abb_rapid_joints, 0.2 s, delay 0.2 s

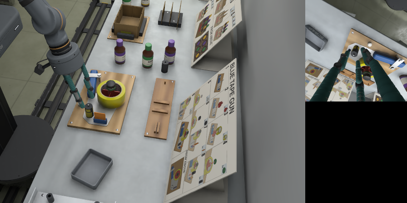R joints 49 -44 16 129 -16 23 -71, 515 -171 93, 26 -8 -96, -90 35 -27, 45. Torso joints 746. Camera 816 -859 899, -6 67 -74, 99 15 6
MoveAbsJ [49.2,-43.7,16.4,128.8,-16.0,22.6,-71.0], vmax, fine, tool0;
g_MoveTo 44.7;
Set_torso [745.8];

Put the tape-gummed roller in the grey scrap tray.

MoveAbsJ [46.8,-39.5,21.6,132.6,-28.8,9.1,-54.4], vmax, fine, tool0;
g_MoveTo 6.0;
